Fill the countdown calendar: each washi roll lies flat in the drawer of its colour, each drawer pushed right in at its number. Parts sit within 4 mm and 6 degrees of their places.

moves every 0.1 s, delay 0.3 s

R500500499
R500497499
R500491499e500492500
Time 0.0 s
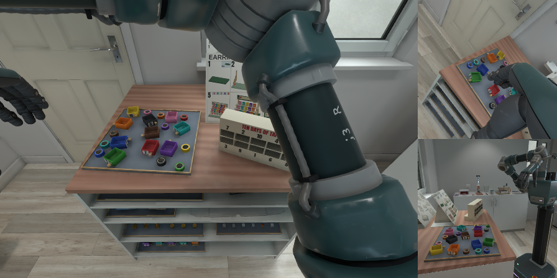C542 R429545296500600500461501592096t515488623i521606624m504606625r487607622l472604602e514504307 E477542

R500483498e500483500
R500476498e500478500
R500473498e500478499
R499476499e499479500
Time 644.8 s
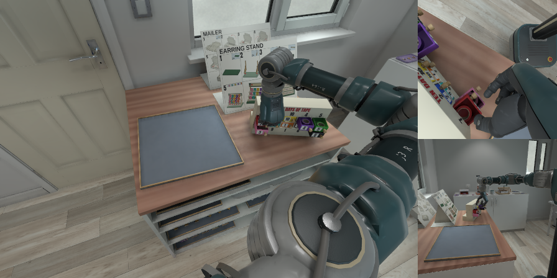C548 R555611377497581558531556423017t515525625i515569626m507544575r490540566l479539559e597555306 E450548

R501504497497485489500t500506499i500495499m500500498r500500498l500500499e495500508
R501505497498485489500t500509498i501493498m500500497r500500497l500500497e496500506
R500505497499485489500l501500497e497500505
R500505497499485488500t499493502i499508502m500500502r500500502l500500502
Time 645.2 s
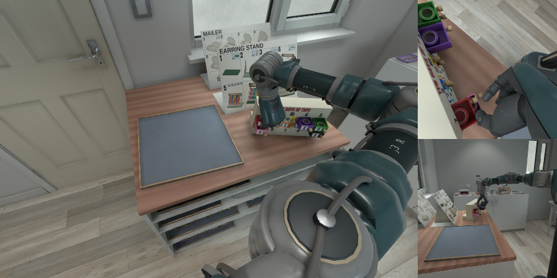C548 R556613376497586552555544429006t516531623i516561624m506544574r490540565l479539559e595553309 E450548

R500505497500486488500t499489503m500500502r500500502l500500502
R501505496501486489500m500500502r500500502l500500502
R501505496502486489500m500500501r500500501l500500501
R501505496503486489500
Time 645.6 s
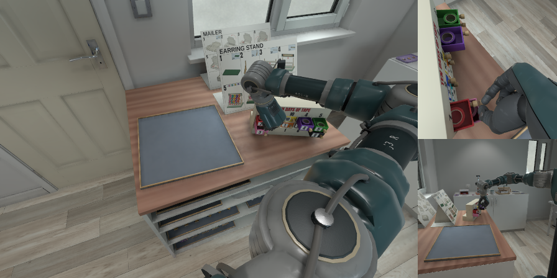C548 R556615375500587549575532443000t516537622i516557623m507544572r490540563l479539557e593553311 E450548

R500505496503485488500
R501506496504485489500
R501506496505486489500
R501506495506486490500
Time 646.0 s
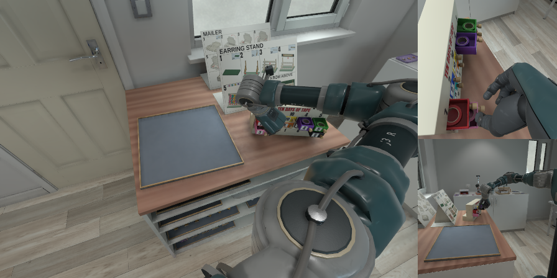C548 R557618375504585552590520461013t515527624i515566625m507544574r490540566l478539559e593551312 E450548

R501506495507486491500
R501505496506489493500
R501503497504493495500
hold
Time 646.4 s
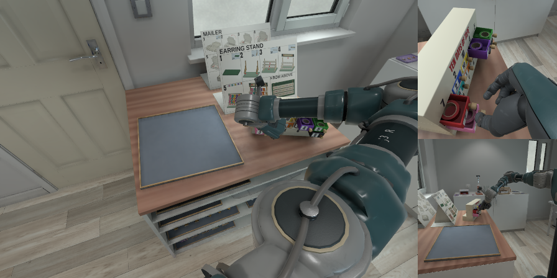C548 R557620373506581558598506482013t515527624i515566625m507544574r490540566l478539559e593549312 E450548

R500500499501499499500
hold
hold
R499497499499503502500t500497500i500503500
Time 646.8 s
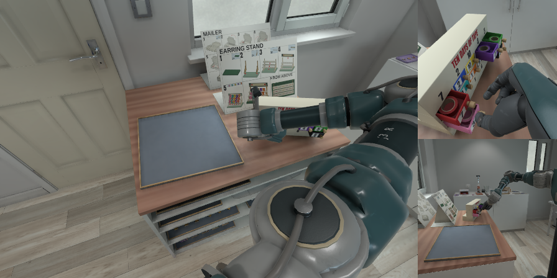C548 R558622373504577564600500494013t515527624i515566625m507544574r490540566l478539559e593548311 E450548

R499495500497506503500t500492500i500509500e500506500
R499492502495510505500t500487500i500513500
R499489503493514507500t500485500i499515500
R498488503493515508500i500510500
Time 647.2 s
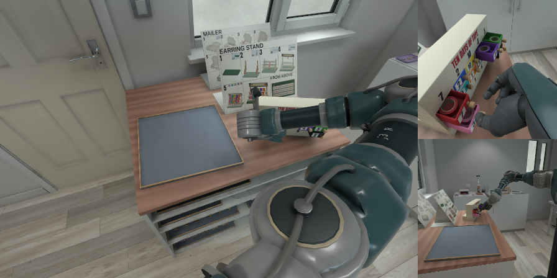C548 R558622373505577564600500493014t515527624i515567625m507544574r490540566l478539559e593548311 E450548

R498489504494515509500
R498489503495516510500
R499489503495516510500
R499489503496516510500
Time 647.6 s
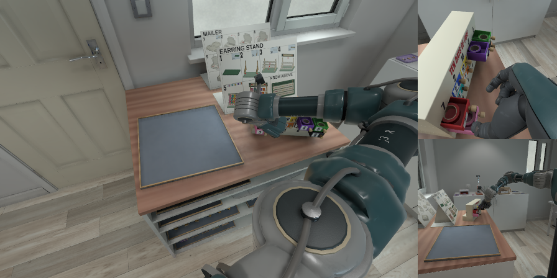C548 R558618374508583556596508474037t515511624i515583625m507544574r490540566l478539559e593550312 E450548

R499489503497515510500
R499490503498515511500
R499490504499516511500
R499491504500516510500
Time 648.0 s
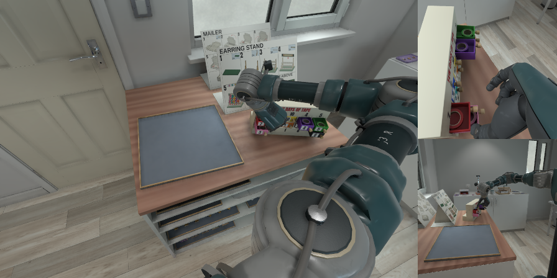C548 R557614375508588548586518452040t515509624i515584625m507544574r490540566l478539559e592552314 E450548

R499491504500516510500
R499491504501516510500
R499492504502516510500
R499494505503516510500
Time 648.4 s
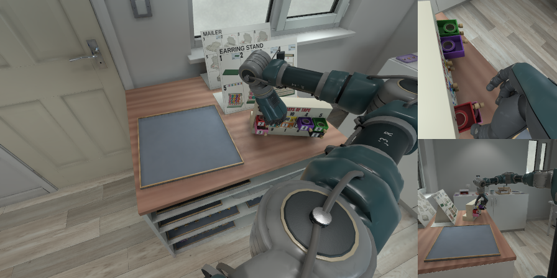C548 R557610377505590544569529434040t515509624i515584625m507544574r490540566l478539559e591552314 E450548

R499496506503516510500
R499498506504516510500
R498500506505516509500
R498503505505516509500
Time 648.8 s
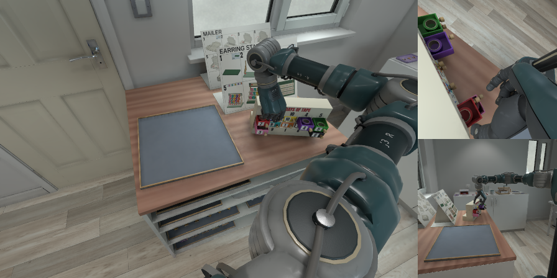C548 R556607380502589546547539421040t515509624i515584625m507544574r490540566l478539559e591553314 E450548

R498505505505516509500
R499506504506515508500
R499506503506514507500
R499504501505511505500
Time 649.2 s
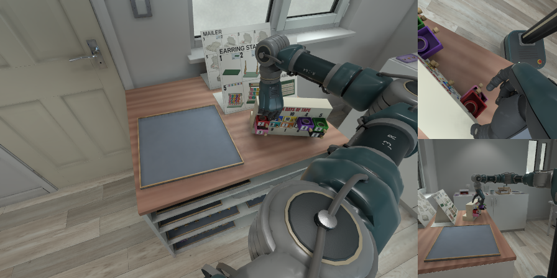C548 R555607383501586551521549415040t515509624i515584625m507544574r490540566l478539559e592553313 E450548

R498503500503507504500
hold
R500500499500501500500
Re500508500
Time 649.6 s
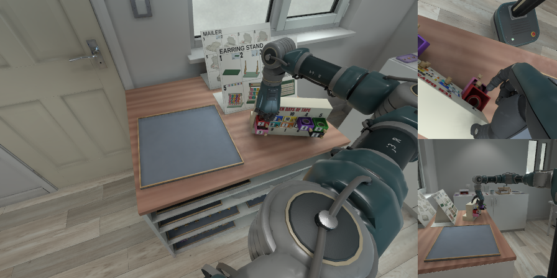C548 R555609385504582557499557418040t515509624i515584625m507544574r490540566l478539559e594553311 E450548

Re499508500
hold
hold
hold
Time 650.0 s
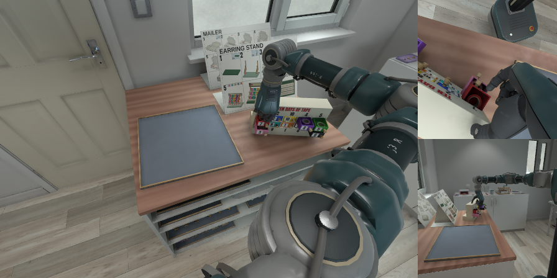C548 R555610385505582557495557418040t515509624i515584625m507544574r490540566l478539559e594554311 E450548

R500503499502500500500
R500507500504500500500
R500510499506500500500
R499511498509500500500
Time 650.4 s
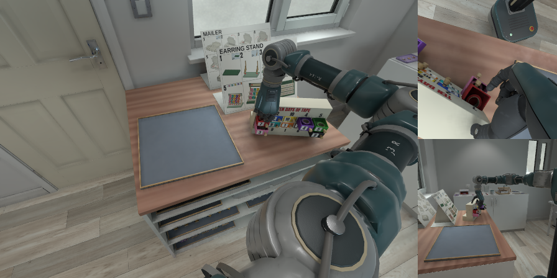C548 R555610385504582557495558418040t515509624i515584625m507544574r490540566l478539559e594556311 E450548

R500512497510500499500
R500514497510500499500
R500513499508500499500t501506500
R500512500506500499500t501510500
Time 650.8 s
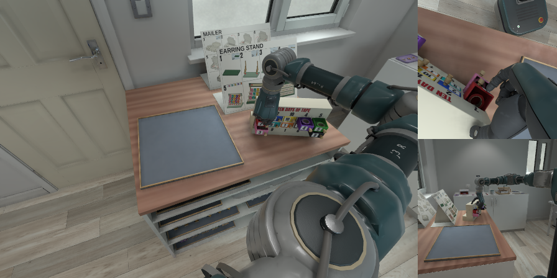C548 R555614386505575566495566425044t515505624i515584625m507544574r490540566l478539559e596556308 E450548

R500510501t501513500
R500508500499500500500t501515500
Rt501517500
Rt501519500
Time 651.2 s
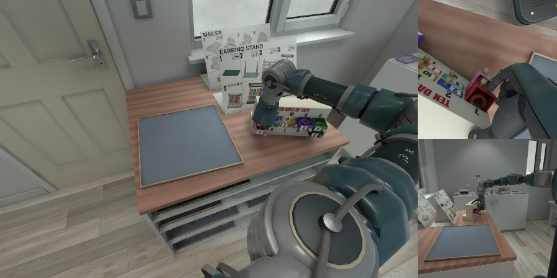C548 R555616386505565576496576435050t515500624i515584625m507544574r490540566l478539559e599556304 E450548

Rt501521500
R500505500498500500500t501523500
R500503501500500499500t501524499
R500502502501500499500t502526499
R500501502t502526499
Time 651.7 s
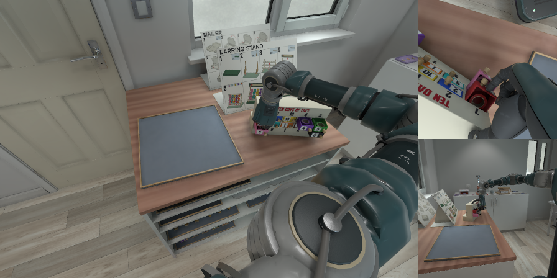C548 R555616386505564576496576436049t515500624i515585625m507544574r490540566l478539559e599556304 E450548

R500501501501500500500t502526499i500497501
R500502501502500500500t502525499i500495501
Rt502524498i500493501
R500504500500500499500t502523498i500491501
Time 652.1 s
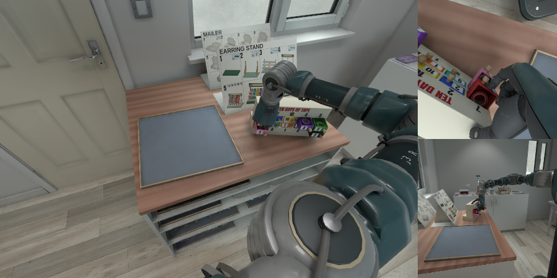C548 R555615387505562578496578438046t514506624i515589625m507544574r490540566l478539559e600556303 E450548

Rt502523497i501491500
Ri501491500
Ri501491500
Rt502523497
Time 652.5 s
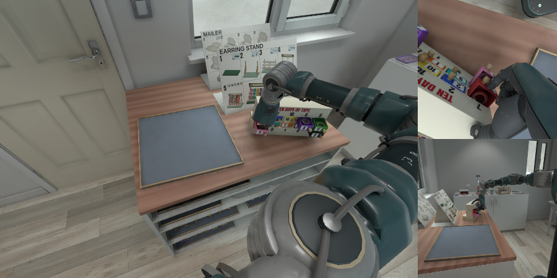C548 R555615387505560580496580440043t515508624i514588626m507544574r490540566l478539559e600556302 E450548

R500504499500500500500i501492500
R500504500503500500500i501491500e500504499
R500504500505500499500t502523497e502503496
R500504500505500499500e502502496
R500503500504500499500e501500498
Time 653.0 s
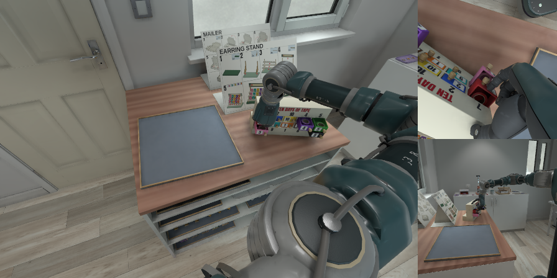C548 R555615387505560580496580440041t515509624i515586625m507544574r490540566l478539559e600556302 E450548

Rt503522497i501492500e501502498
hold
Rt503521498
R500503500500501500500t503520498
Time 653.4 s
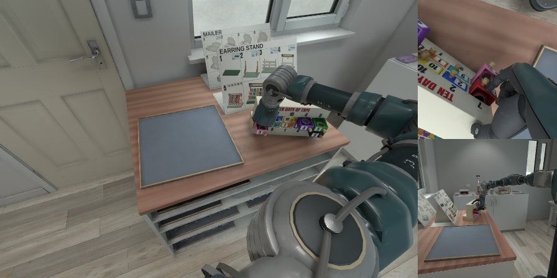C548 R555615388505554584497584446039t515511624i515585625m507544574r490540566l478539559e601556300 E450548

hold
Rt503519498
R500503500501500500500
R501504500504500499500t504518498
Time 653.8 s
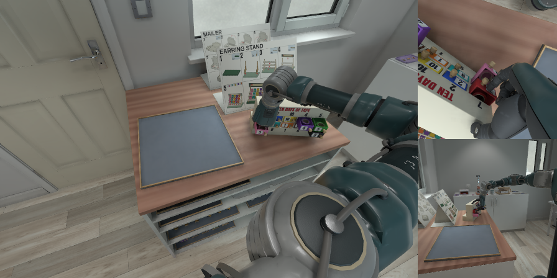C548 R555615388505554584497584447038t515511624i515585625m507544574r490540566l478539559e601557300 E450548

R501504501507501499500
R501504501508501499500
R501504501507500499500t504517499
Rt504516499
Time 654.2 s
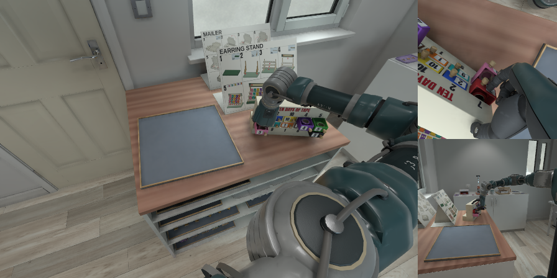C548 R555615388506551586497586449038t516511624i515584625m507544574r490540566l478539559e601557299 E450548

hold
Rt503515498
Rt503514498
R501502500501501500500
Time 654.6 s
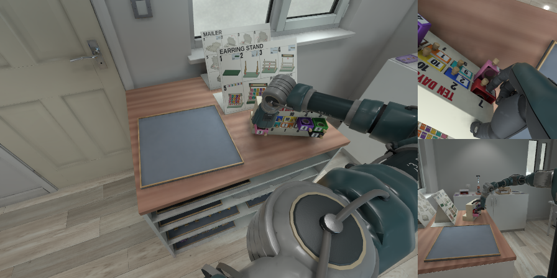C548 R555615388506544590498590457037t516512625i515584625m507544574r490540566l478539559e602557298 E450548

R501503501504501500500t503513499
R501504501506500500500
R501504501506500500500t503512499
R501504502506500499500t503512499i500494500
R501503502507500499500t503511499i500495500
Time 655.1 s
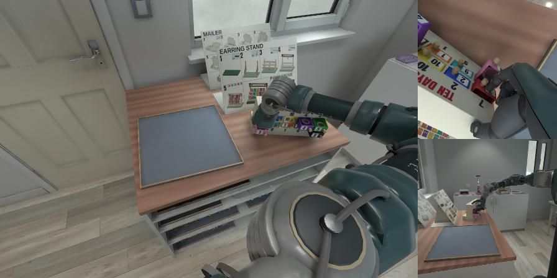C548 R555615389506541591498591459037t516512625i515583625m507544574r490540566l478539559e603557297 E450548

R500503502506501500500i500496500
R500503501504501500500i501497500
R500502501t503510499
Ri501498500
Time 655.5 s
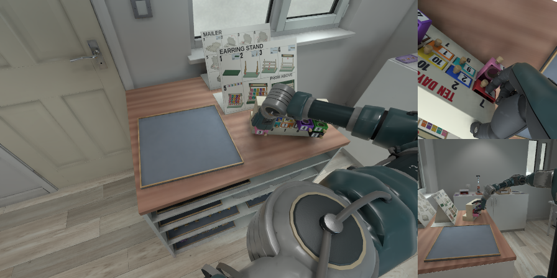C548 R555616389506533594499595467037t516511625i515582625m507544574r490540566l478539559e603558295 E450548

R501501501500500500500t502509499i500499500
hold
Rt502508499i500499500
R501502501502501500500i499500500
